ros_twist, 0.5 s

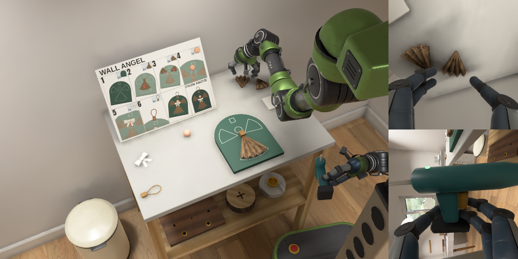R 140 115 44, -15 97 -20, 16 -17 -97, 35, tips 0 -29 146, 12 32 146, -12 15 147. L 712 250 60, 24 -5 -97, 30 95 3, 62, tips 0 40 146, 12 -39 147, -12 -39 147. Base. Camera -508 627 1234, 63 -7 -77, -18 -98 -5

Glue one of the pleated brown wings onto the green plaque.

right_twist: {linear: {x: 0.000, y: 0.000, z: 0.000}, angular: {x: 0.00, y: 0.00, z: 0.00}}
right_gripper: {position: 0.020}
right_thumb: {thumb_x: 0.000, thumb_y: 0.000, thumb_z: 0.000}
right_index: {index_x: 0.000, index_y: 0.000, index_z: 0.000}
right_middle: {middle_x: 0.000, middle_y: 0.000, middle_z: 0.000}
left_twist: {linear: {x: 0.000, y: 0.002, z: -0.062}, angular: {x: -0.01, y: 0.26, z: -0.02}}
left_gripper: {position: 0.062}
left_thumb: {thumb_x: 0.000, thumb_y: 0.000, thumb_z: 0.000}
left_index: {index_x: 0.000, index_y: 0.000, index_z: 0.000}
left_middle: {middle_x: 0.000, middle_y: 0.000, middle_z: 0.000}
cmd_vel: {linear: {x: 0.000, y: 0.000}, angular: {z: 0.000}}
